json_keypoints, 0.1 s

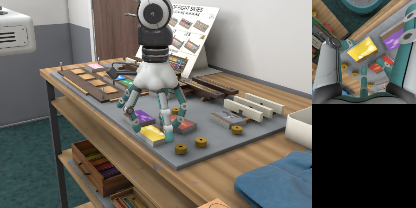R 377 -262 54, 0 0 -100, 100 -2 0, 76, tips 0 -49 147, 113 -36 129, 27 36 147, -26 36 147, -113 -37 129. Base. Camera -13 -855 369, 51 78 -36, 83 -55 0
{"arm": {"points": [376.6, -262.7, 174.3, 328.4, -261.4, 54.3, 424.9, -263.6, 54.3], "thumb": [0.0, -49.0, 147.0], "index": [112.6, -36.4, 129.0], "middle": [26.5, 35.9, 146.9], "ring": [-26.4, 36.5, 147.0], "little": [-112.6, -36.8, 129.0]}, "base": [0.0, 0.0, 0.000]}

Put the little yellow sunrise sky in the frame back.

{"arm": {"points": [376.6, -262.7, 174.3, 330.7, -261.5, 54.3, 422.4, -263.5, 54.3], "thumb": [0.0, -46.8, 146.1], "index": [113.6, -36.4, 129.0], "middle": [25.5, 35.9, 146.9], "ring": [-25.4, 35.5, 147.0], "little": [-113.7, -36.8, 129.0]}}
